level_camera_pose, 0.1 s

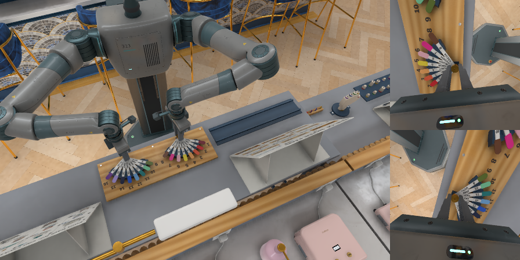R -299 1016 510, 0 100 0, 56 0 -83, 23. L -66 1017 613, 0 100 -1, -52 1 86, 23. Base. Camera 1067, 1 85 53, 100 -1 0
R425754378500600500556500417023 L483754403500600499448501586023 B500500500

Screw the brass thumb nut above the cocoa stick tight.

R425754377500600500495500400018 L483755403501600500510500599018
